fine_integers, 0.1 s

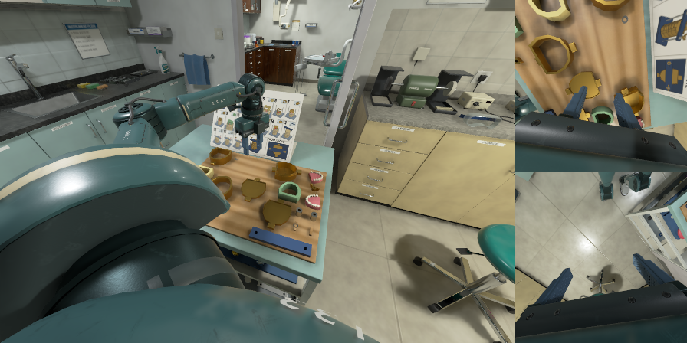R 384 -244 326, 0 0 -100, 0 100 0, 110. L 420 499 156, 0 0 -100, 100 2 0, 50. Base. Head 50 40. Camera 83 65 515, 49 59 -65, 77 -64 0
38367,-24373,32555,-3,31413,-6,11000,42023,49926,15578,21968,22436,-78,4970,0,0,0,8797,7057

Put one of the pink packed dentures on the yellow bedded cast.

38368,-24381,32556,-3,31416,3,11000,46383,46121,13817,21247,23049,-3,4970,-1,-3,0,8791,7057
